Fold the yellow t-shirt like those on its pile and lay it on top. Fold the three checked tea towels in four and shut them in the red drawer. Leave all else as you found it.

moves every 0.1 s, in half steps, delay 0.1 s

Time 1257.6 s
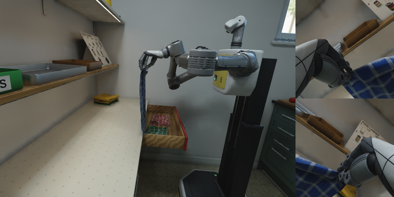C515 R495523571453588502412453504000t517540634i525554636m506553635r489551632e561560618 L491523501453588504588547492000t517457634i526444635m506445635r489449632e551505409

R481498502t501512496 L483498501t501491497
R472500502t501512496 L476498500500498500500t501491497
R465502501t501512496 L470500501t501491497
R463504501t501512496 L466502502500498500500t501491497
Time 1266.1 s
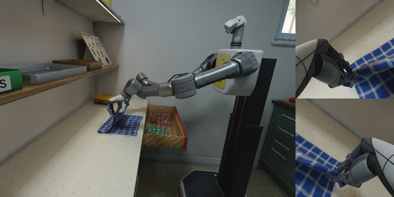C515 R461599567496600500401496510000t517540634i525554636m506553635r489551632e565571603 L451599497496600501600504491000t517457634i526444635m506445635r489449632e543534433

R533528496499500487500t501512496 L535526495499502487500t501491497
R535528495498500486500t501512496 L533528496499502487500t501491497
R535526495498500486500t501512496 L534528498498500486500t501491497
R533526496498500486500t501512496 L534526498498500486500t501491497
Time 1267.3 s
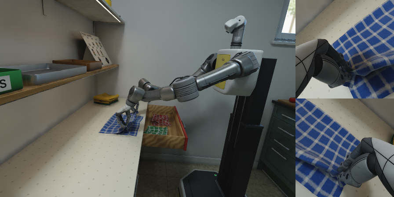C515 R479614564521598498403521509000t517540634i525554636m506553635r489551632e571576601 L469615495521598499597479491000t517457634i526444635m506445635r489449632e545536431

Rt501512496 Lt501491497
Rt501512496 Lt501491497
R506500499499500498500t501512496 L506498499498500496500t501491497
R511500499499500494500t501512496 L513500499499500492500t501491497
R515502500499500487500t501512496 L517502499499500487500t501491497
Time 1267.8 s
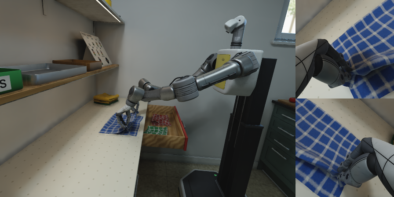C515 R479615564523597497403523509000t517540634i525554636m506553635r489551632e571577601 L469615494523597498597477491000t517457634i526444635m506445635r489449632e545536431

R520504500499498483500t501512496 L519502498498500486500t501491497
R522506499499498483500t501512496 L521502497498500481500t501491497
R523506498498500481500t501512496 L523504498497500479500t501491497
R525508497498500481500t501512496 L526506499498500481500t501491497e488494521
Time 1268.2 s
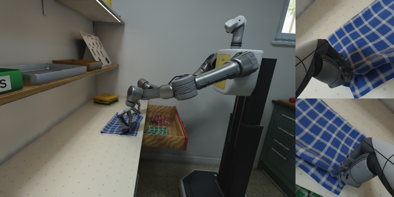C515 R484616564534594497406534508000t517540634i525554636m506553635r489551632e570576600 L474616493534594497593465492000t517457634i526444635m506445635r489449632e544535433

R525508497499500483500t501512496 L525510497499500483500t501491497e490494518
R519510498500500485500t501512496 L519510498498500486500t501491497e494502520
R508512499499500489500t501512496 L509512500498500490500t501491497e494508525
R496516502t501512496 L496516500t501491497
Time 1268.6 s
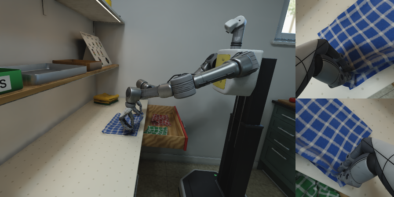C515 R488618563545589496411546508000t517540634i525554636m506553635r489551632e569575599 L478618493545589496589455492000t517457634i526444635m506445635r489449632e542534435

R488518503t501512496 L487518500500500500500t501491497
R487516501501500506500t501512496 L486514502501500506500t501491497
R488510499501500511500t501512497 L487510501501500511500t501491497
R493506499501500511500t501512497 L491506500500500509500t501491497
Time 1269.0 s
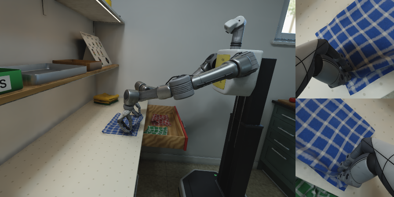C515 R486623564544589496411545508000t517540634i525554636m506553635r489551632e568574597 L475622493544590496589456492000t517457634i526444635m506445635r489449632e542536439

R496504500t501511496 L496504500501500506500t501491497
R498502501500500504500t501511496 L498502501t501491497
Rt501511496 Lt501491497
Rt501511497 Lt501491497
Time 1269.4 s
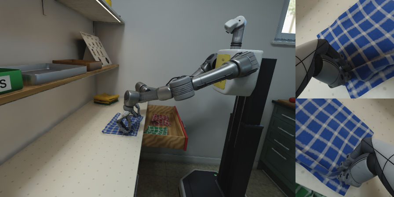C515 R484624563540591496409541508000t517541634i525554636m506553635r489551632e568575598 L473623493541591496591459492000t517457634i526444635m506445635r489449632e542537439

R503498501t501511497 Lt501491497
Rt501511497 Lt501491497
R501498502501500502500t501511496 L502498499502500504500t501491497
R498498501500500504500t501511496 L498498501501500506500t501491497
R496498502501500508500t501511496 L496498502501500511500t501491497
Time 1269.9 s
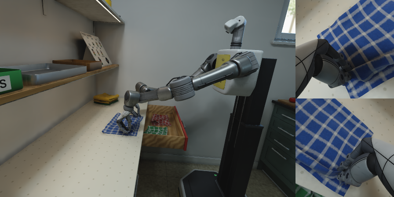C515 R484624563539592496409540508000t517541634i525554636m506554635r489551632e569575598 L473624493539592497591460492000t517457634i526444635m506445635r489449632e542537438

R493498503501500513500t501511496 L495498502501500513500t501491497
R490498502501500517500t501511497 L494498501503500516500t501491497
R492498501502500519500t501511497 L492496501502500519500t501491497
R492498501502500519500t501511497 L494498501502500519500t501491497
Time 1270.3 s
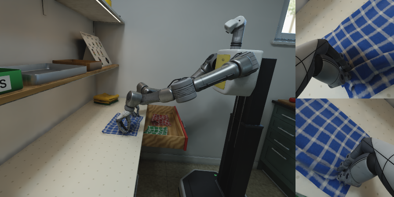C515 R481624564530595497405530509000t517541634i525554636m506553635r489551632e571577599 L471624493530595498595470491000t517457634i526444635m506445635r489449632e544539436

R492498501502500519500t501511496 L495500502502500519500t501491497
R492498501502500519500t501511496 L495498502502500519500t501491497
R495500502501500517500t501511496 L496498500501500517500t501491497
R496500502501500513500t501511496e508502507 L498500501501500513500t501491497
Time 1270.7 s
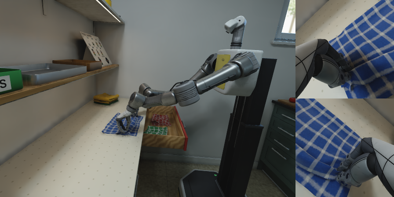C515 R478624564517599499402517509000t517541634i525554636m506553635r489551632e574580600 L468624494516599498598484491000t517457634i526444635m506445635r489449632e546541432

R498498501500500509500t501511496 L501500502502500510500t501491497
R500498500501500506500t501511496 L501500502501500506500t501491497
Rt501512497 L502498499t501491497
Rt501512497 Lt501491497
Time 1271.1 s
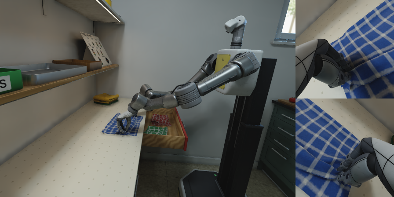C515 R477624564511599500401511509000t517541634i525554636m506553635r489551632e576581602 L468624494510599499599490491000t517457634i526444635m506445635r489449632e548544431

Rt501512496 Lt501491497
Rt501511496m500495498 Lt501491497
Rt501510496m500496498r500501500 L503498501501500502500t500492497m500503498r500499500
R501498502500500504500t500504498i500500499m500503499r500507500 L501498502502500504500t500498498i499500499m500496499r500493500
R500498500499500507500t499494499i500511500m500513500r500519502 L500496500501500506500t498509500i499489500m500488500r500481502
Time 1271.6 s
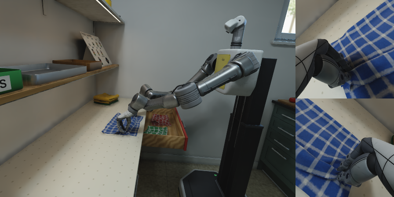C515 R477624564510599500401510509000t517541634i525554636m507553635r489552632e576581602 L468624494509600499599491491000t517457633i526444635m506445635r489448632e548544431

R500496500501500506500t498488501i500517501m500518501r500520500 L500496500501500506500t498514501i500484500m500484500r500480500
R501496502501500506500t498487501i500518501m500515501 L501496502501500506500t498514502i500485501m500487501
R501496502499500507500i500509500 L499498503501500506500i500492500
R500498500501500506500 L500498500500500504500t500502500
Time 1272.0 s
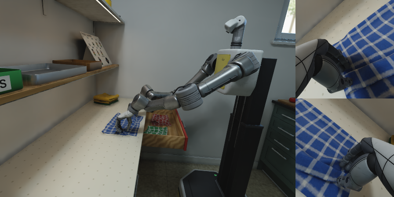C515 R477624564505600500401505509026t515530634i525572636m507571636r489572632e578582602 L467623494505600500599495491026t515470634i525428636m506429635r488428632e549545430

R500498500i500500499
hold
hold
R503498501
Rt500501500
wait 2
R503490501498500501500 L501488502501500502500e495492502
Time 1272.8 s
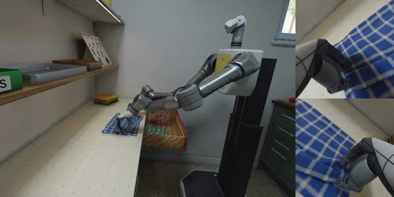C515 R476623564503600500400503509028t515529634i525573635m507573636r489573632e579582603 L467624494504600500599496491027t515471634i525427635m506428635r488427632e550546429

R502480499499500503500 L501478502500500504500e495488498
R500472500500500504500 L501470502500500504500
R497468499 L501470502500500504500
R497468497500498504500 L495468504
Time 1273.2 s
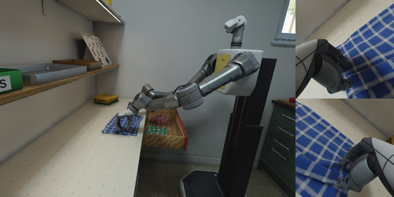C515 R476620564502600499400502509028t515529634i525573635m507573636r489573632e579582603 L466620494501600500600499491027t515471634i525427635m506428635r488427632e549544428

R492472497500496504500 L492472506500500504500
R485476496502494504500 L489474509500502504500
R479476492501492502500 L484478514501504502500
R474480490499492503500 L478482519501504502500
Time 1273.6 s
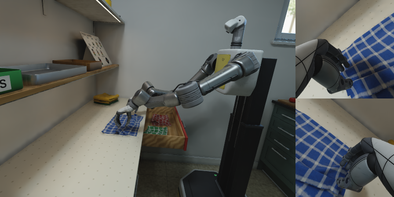C515 R474614563499600500400499506028t515529634i525573635m507573636r489573632e577580604 L464614495498600500599502490027t515471634i525427635m506428635r488427632e549542428

R467484491499492503500 L474484521499504503500
R467486491499492503500 L473486519499504503500
R467490491499492503500 L475490518
R475494494 L481494515501502502500
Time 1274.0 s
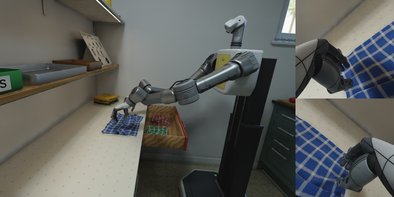C515 R467611561498600499400498500028t515529634i525573635m507573636r489573632e571576602 L458611499497600500599503487027t515471634i525427635m506428635r488427632e546540433

R482494495501496502500 L487494510
L494496507
L501498502501500502500
R502498499
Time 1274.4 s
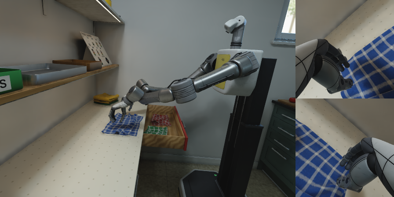C515 R462611560497600500400497497028t515529634i525573635m507573636r489573632e568573600 L455610502497600500599503486027t515471634i525427635m506428635r488427632e544540437

hold
Rt500502500i500498500m500497500r500498500 L500498500t500498500i500501500m500502500r500502500
R496502500500502500500t501505500i500495500m500494500r500494500 L495500502t501495500i500505500m500505500r500506500
R488506497500504500500 L489504505500498500500m500505500
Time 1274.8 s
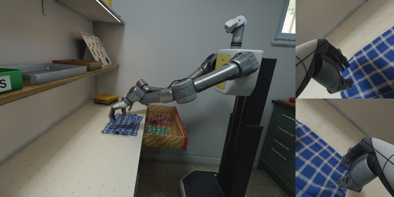C515 R462611560497600500400497497027t515529634i525572635m507572636r489573632e568573600 L455611502496600501599504486027t515471634i525427635m506428635r489427632e544540436

R481510493500506500500t501504500i500495500m500494500r500494500 L483510506t501496500i500505500m500505500r500506500e490500531
R479516492500506500500t501504500i500495500 L479516507499496498500t501497500i500505500m500505500
R477520493500506500500t500501500i500498500m500499499 L478520505499494498500t500499500i500502500m500501500
R480522494500508500500t500504499i499498499m500498499 L481522506t500496499i499502499m500502499
